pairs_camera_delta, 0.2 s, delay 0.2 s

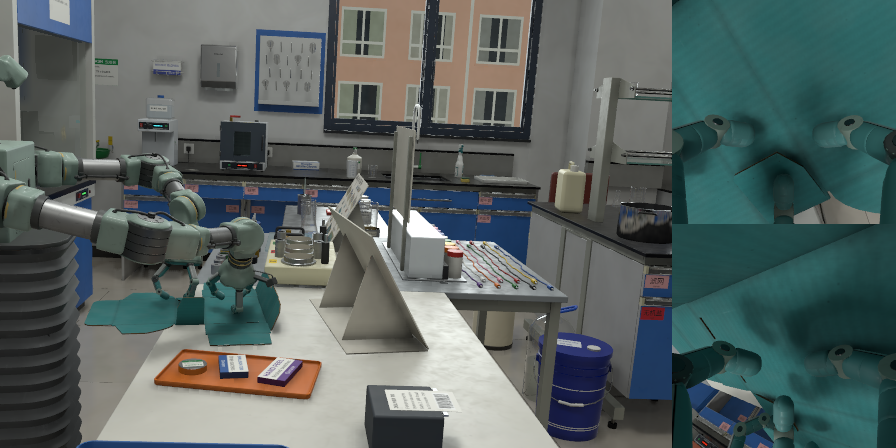R -270 202 1765, -23 74 63, -66 36 -66, 40, tips 0 -28 132, 23 13 133, -25 14 133. L -407 196 1770, -7 99 -9, -98 -8 -20, 51, tips 0 34 135, 30 -17 135, -28 -16 134. Base. Camera 1389, 5 -98 -17

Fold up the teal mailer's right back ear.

R: position x=-2 y=+22 z=+4 rotation rx=+2.6 ry=-0.9 rz=+1.3 grip=+18 thumb thumb_x=+0 thumb_y=+0 thumb_z=+0 index index_x=+27 index_y=+6 index_z=+6 middle middle_x=+0 middle_y=+0 middle_z=+0 | L: position x=-1 y=-77 z=+20 rotation rx=+4.8 ry=+0.0 rz=+1.2 grip=+1 thumb thumb_x=+0 thumb_y=+0 thumb_z=+0 index index_x=+0 index_y=+0 index_z=+0 middle middle_x=+0 middle_y=+0 middle_z=+1 | base forward=+0 left=+0 turn_left=+0.0
